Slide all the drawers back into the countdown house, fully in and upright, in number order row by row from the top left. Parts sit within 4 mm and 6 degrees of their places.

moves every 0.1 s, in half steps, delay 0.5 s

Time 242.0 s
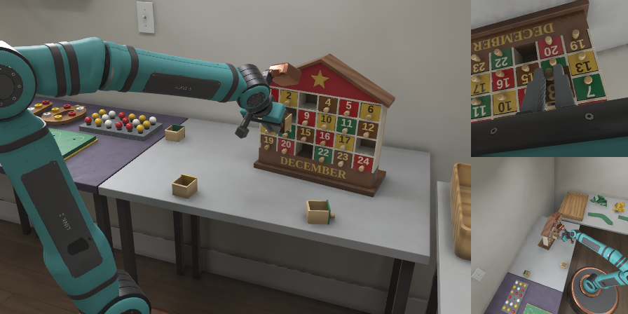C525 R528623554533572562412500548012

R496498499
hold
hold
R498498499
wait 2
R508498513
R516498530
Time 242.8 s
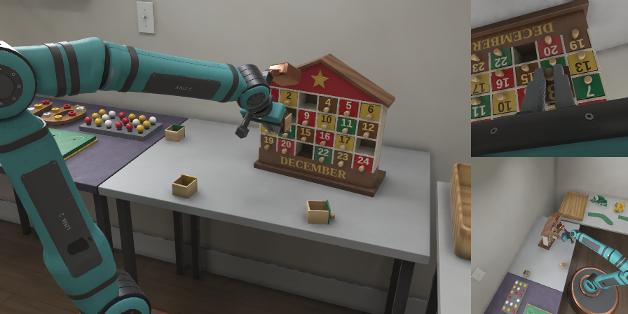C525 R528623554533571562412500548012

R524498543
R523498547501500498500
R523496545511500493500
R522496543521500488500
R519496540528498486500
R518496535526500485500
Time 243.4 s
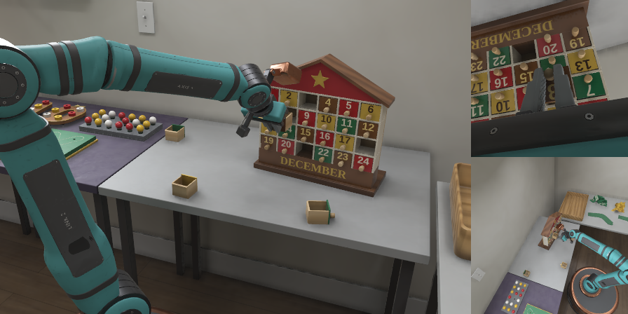C525 R530622557533571562412500548012

R516496530523500488500
R513496525518500491500
R509496518513500494500
R507496511510500495500
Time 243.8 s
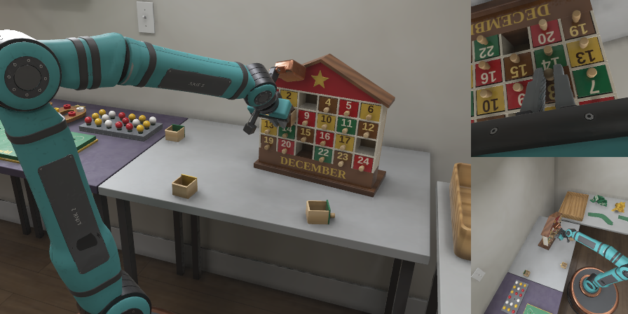C525 R535623566536565567412500548013

R504498506
R501498503503500499517
hold
hold
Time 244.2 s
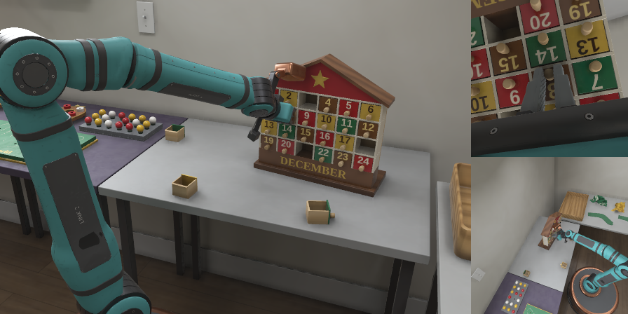C525 R538622572540553575412500547013

R498498499
hold
hold
R485494481500498500500
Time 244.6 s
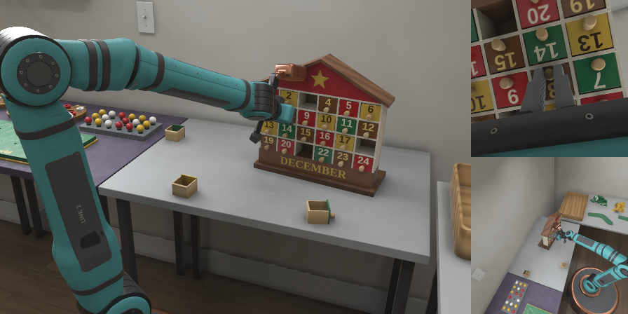C525 R538622573541550576412500547021

R469492465498494499500
R438490463496478501500
R413492476491462503500
R395498500486444506500
R385502518482434505537
R385506532480428504500
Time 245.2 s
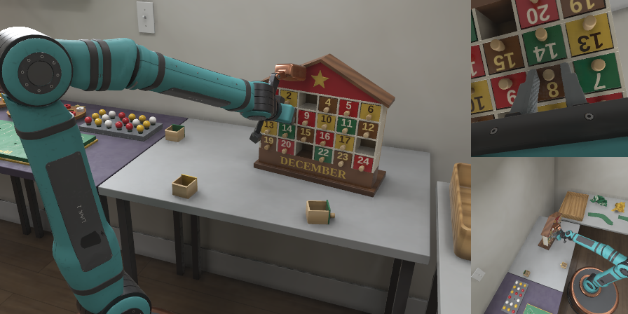C525 R538622573541550576412500547030

R389508540479426502500
R394510544479426500500
R397510547480426498500
R403512549482426496500
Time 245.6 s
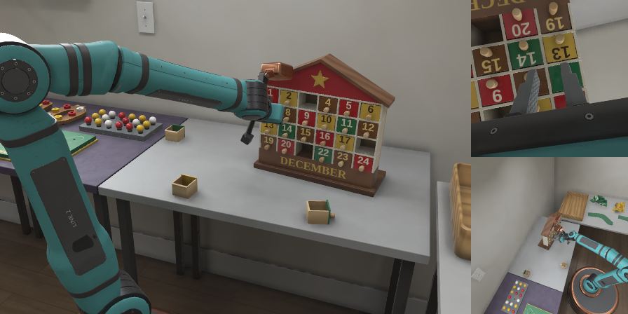C525 R522621569520556581403501523033

R406514552483424495500
R413516556484424491500
R416516559485424489500
R422516561487426489500
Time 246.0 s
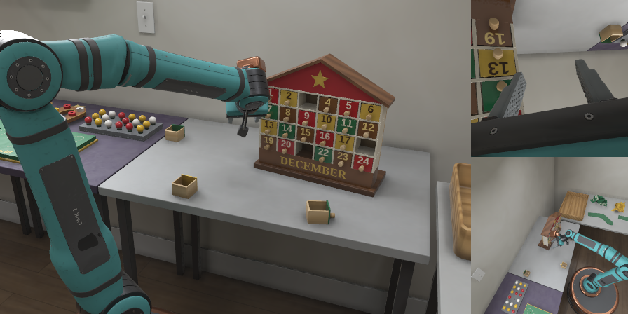C525 R502623576485566573402501479067

R426516562489426488500
R431518566491426489500
R434520567494426487500
R440522569494426487500
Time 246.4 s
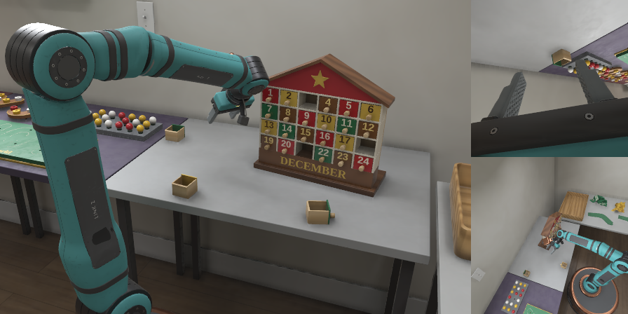C525 R486626586459575552422501437067

R446522571496426486500
R450524572498426487500
R453526573502426488500
R457530575501426490500
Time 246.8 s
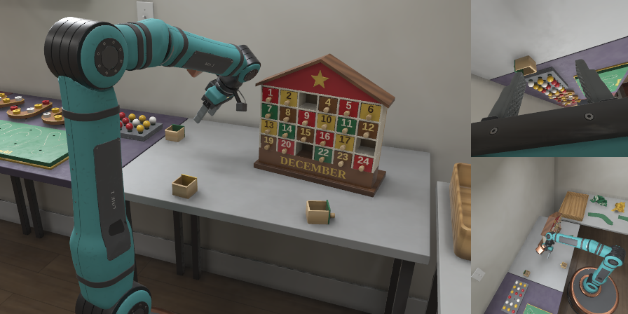C525 R473630597448582524459501409067

R461530576503426490500
R463532576503426490500
R464530574505426491500
R466532575507426492500
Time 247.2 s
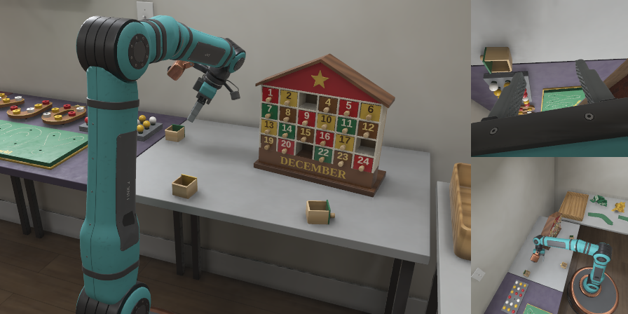C525 R463634611451587497505500400067

R466532575509428492500
R468532574509430492500
R470528568508434494500
R477522553506448496500
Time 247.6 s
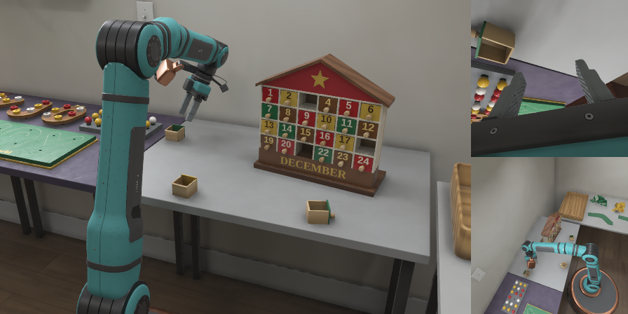C525 R456640625463590478550500414067

R484514537505464497500
R492506518503480499500
hold
hold
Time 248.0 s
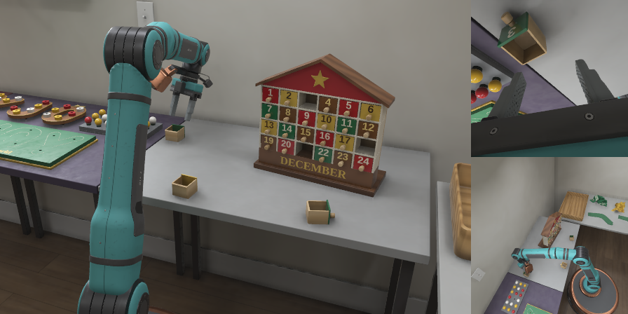C525 R450646637478593470581500441067

hold
hold
hold
hold
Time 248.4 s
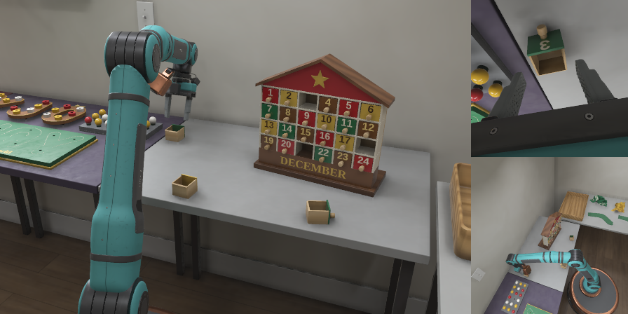C525 R447650646488594467594500465067

R503496497
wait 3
R498514493502502501500
R495530488
R495544484500504500500
R495548484500504500500
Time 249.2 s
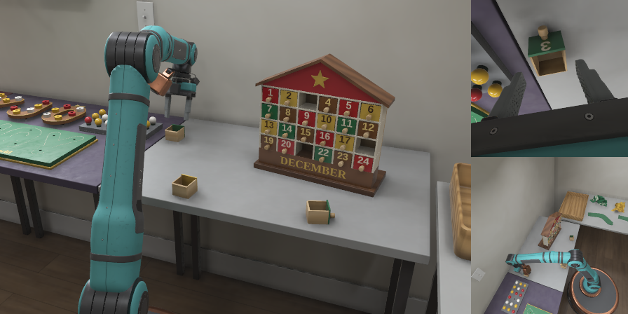C525 R447650646488594467594500465067

R497544484
R496534486
R497522491
R498512493
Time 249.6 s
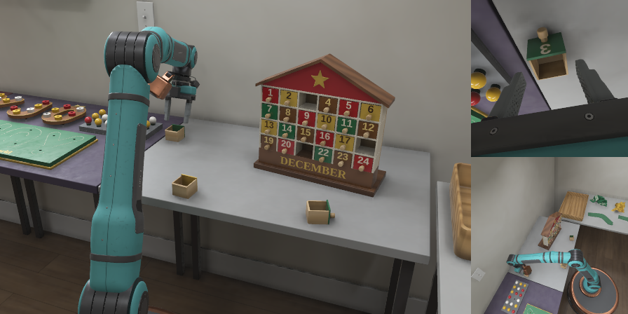C525 R446654644488594468593500464067

hold
hold
R501498498
R501498498500500500480
